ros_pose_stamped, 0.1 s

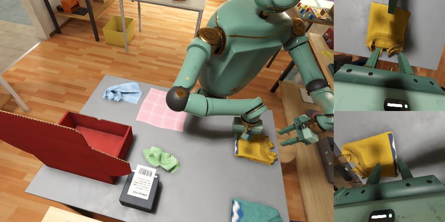R 453 -133 63, 10 14 -99, -53 -83 -17, 47. L 527 11 105, -23 -37 -90, -84 55 -1, 50. Base. Camera 721 -650 784, -56 25 -79, 34 94 6
right_pose: {position: {x: 0.4529, y: -0.1335, z: 0.0629}, orientation: {x: -0.956, y: 0.281, z: -0.027, w: 0.082}}
right_gripper: {position: 0.0469}
left_pose: {position: {x: 0.5266, y: 0.0111, z: 0.1051}, orientation: {x: 0.461, y: -0.859, z: 0.110, w: 0.191}}
left_gripper: {position: 0.0498}
base: {forward: 0.0000, left: 0.0000, turn_left: 0.000}

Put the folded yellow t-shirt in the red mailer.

right_pose: {position: {x: 0.4522, y: -0.1335, z: 0.0522}, orientation: {x: -0.956, y: 0.281, z: -0.027, w: 0.082}}
